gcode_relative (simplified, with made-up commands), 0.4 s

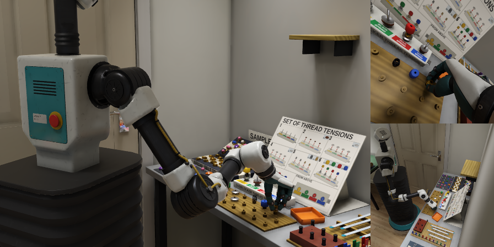R 447 -449 36, 0 0 -100, 87 -50 0, 8, tips 16 33 125, 25 56 126, 7 57 126, -10 42 59, -21 41 54. Base. Camera -954 -917 617, 85 49 -20, 50 -87 -1

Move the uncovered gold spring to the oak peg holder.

G91 G1 X0.0 Y0.4 Z2.0 A0.0 B0.0 C0.0 S13.3
M100 (thumb) 0.4 -9.6 1.7
M100 (index) 0.7 6.3 1.0
M100 (middle) 1.2 7.1 1.3
